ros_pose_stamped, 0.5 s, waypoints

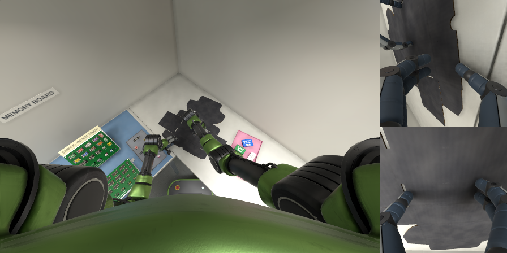R 529 -70 19, 18 -4 -98, 43 90 4, 100, tips 0 -60 146, 12 58 147, -12 58 146. L 431 119 33, 46 -56 -69, -44 53 -73, 39, tips 0 28 145, 12 -28 147, -12 -28 147. Base. Head 0 63. Camera 92 1 938, 45 0 -89, 0 -100 0
right_pose: {position: {x: 0.5286, y: -0.0700, z: 0.0192}, orientation: {x: 0.219, y: 0.972, z: 0.000, w: 0.091}}
right_gripper: {position: 0.1005}
right_thumb: {thumb_x: 0.0000, thumb_y: -0.0596, thumb_z: 0.1457}
right_index: {index_x: 0.0115, index_y: 0.0578, index_z: 0.1468}
right_middle: {middle_x: -0.0115, middle_y: 0.0582, middle_z: 0.1462}
left_pose: {position: {x: 0.4311, y: 0.1189, z: 0.0330}, orientation: {x: -0.311, y: 0.864, z: -0.373, w: 0.133}}
left_gripper: {position: 0.0392}
left_thumb: {thumb_x: 0.0000, thumb_y: 0.0279, thumb_z: 0.1449}
left_index: {index_x: 0.0115, index_y: -0.0284, index_z: 0.1466}
left_middle: {middle_x: -0.0115, middle_y: -0.0284, middle_z: 0.1466}
base: {forward: 0.0000, left: 0.0000, turn_left: 0.000}
head: {pan: -0.001, tilt: 1.099}

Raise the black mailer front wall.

right_pose: {position: {x: 0.5271, y: -0.0704, z: 0.0126}, orientation: {x: 0.217, y: 0.972, z: -0.011, w: 0.086}}
right_thumb: {thumb_x: 0.0000, thumb_y: -0.0595, thumb_z: 0.1450}
right_index: {index_x: 0.0115, index_y: 0.0596, index_z: 0.1476}
left_pose: {position: {x: 0.4446, y: 0.1117, z: 0.0686}, orientation: {x: -0.309, y: 0.863, z: -0.376, w: 0.135}}
left_gripper: {position: 0.0411}
left_thumb: {thumb_x: 0.0000, thumb_y: 0.0301, thumb_z: 0.1455}
left_index: {index_x: 0.0115, index_y: -0.0288, index_z: 0.1466}
left_middle: {middle_x: -0.0115, middle_y: -0.0288, middle_z: 0.1466}
base: {forward: -0.0002, left: -0.0002, turn_left: 0.000}
head: {pan: 0.002, tilt: 1.099}
